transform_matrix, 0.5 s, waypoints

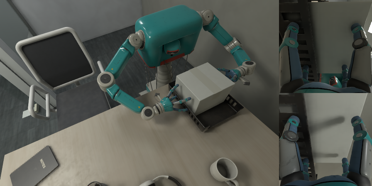R 484 -185 109, -1 100 0, 69 1 72, 126, tips 0 -74 123, 73 0 123, 0 73 123, -75 0 122. L 488 84 101, 1 -100 -1, 70 0 72, 126, tips 0 73 123, 75 0 123, 0 -75 122, -73 0 123. Camera 821 -519 753, -59 17 -79, 41 90 -11
right matrix: -0.722 0.692 -0.008 0.484 -0.005 0.006 1.000 -0.185 0.692 0.722 -0.001 0.109; gripper: 0.126; thumb: 0.000 -0.074 0.123; index: 0.073 0.000 0.123; middle: 0.000 0.073 0.123; ring: -0.075 0.000 0.122
left matrix: 0.717 0.697 0.007 0.488 0.011 -0.002 -1.000 0.084 -0.697 0.717 -0.009 0.101; gripper: 0.126; thumb: 0.000 0.073 0.123; index: 0.075 0.000 0.123; middle: 0.000 -0.075 0.122; ring: -0.073 0.000 0.123

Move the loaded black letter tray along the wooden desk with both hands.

right matrix: -0.710 0.704 -0.015 0.481 -0.039 -0.018 0.999 -0.175 0.703 0.710 0.041 0.092; gripper: 0.116; thumb: 0.000 -0.062 0.126; ring: -0.056 0.000 0.128
left matrix: 0.709 0.705 0.007 0.485 -0.017 0.027 -0.999 0.077 -0.705 0.708 0.031 0.085; gripper: 0.115; index: 0.057 0.000 0.128; middle: 0.000 -0.052 0.128
